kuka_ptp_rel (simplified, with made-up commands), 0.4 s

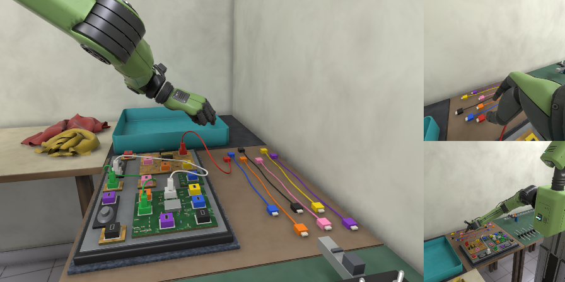R joints -18 56 91 -84 155, 320 -648 146, 40 -46 -79, -65 -75 11, 16, tips 15 25 124, 15 69 125, 6 44 74, -10 40 66. Torso joints 812. Base. Camera -485 -531 359, 93 -16 -32, -17 -99 -1

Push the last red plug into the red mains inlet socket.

PTP_REL {A1 -17.91, A2 11.56, A3 -2.48, A4 29.61, A5 -2.09}
